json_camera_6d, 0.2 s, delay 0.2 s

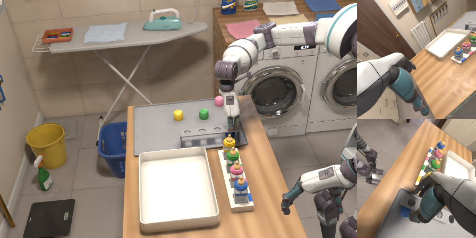R 245 2 1864, 8 49 87, 2 87 -50, 61, tips 21 17 153, 34 99 155, 9 98 155. L 381 249 1154, 6 80 60, 99 3 -14, 119, tips 21 14 152, 30 -130 154, 6 -130 154. Base. Camera 1268, -6 -80 -60
{"right": {"position": [0.245, 0.002, 1.864], "rotation": [0.996, -0.059, -0.062, 0.020, 0.867, -0.497], "gripper": 0.061, "thumb": [0.021, 0.017, 0.153], "index": [0.034, 0.099, 0.155], "middle": [0.009, 0.098, 0.155]}, "left": {"position": [0.381, 0.249, 1.154], "rotation": [0.128, -0.600, 0.790, 0.990, 0.030, -0.137], "gripper": 0.119, "thumb": [0.021, 0.014, 0.152], "index": [0.030, -0.130, 0.154], "middle": [0.006, -0.130, 0.154]}, "base": [0.000, 0.000, 0.000]}

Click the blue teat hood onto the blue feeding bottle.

{"right": {"position": [0.244, -0.010, 1.872], "rotation": [0.949, 0.042, -0.313, -0.210, 0.824, -0.527], "gripper": 0.060, "thumb": [0.021, 0.017, 0.153], "index": [0.034, 0.099, 0.155], "middle": [0.009, 0.098, 0.155]}, "left": {"position": [0.381, 0.249, 1.155], "rotation": [0.128, -0.599, 0.790, 0.990, 0.030, -0.138], "gripper": 0.119, "thumb": [0.021, 0.014, 0.152], "index": [0.030, -0.130, 0.154], "middle": [0.006, -0.130, 0.154]}, "base": [0.000, 0.000, 0.000]}
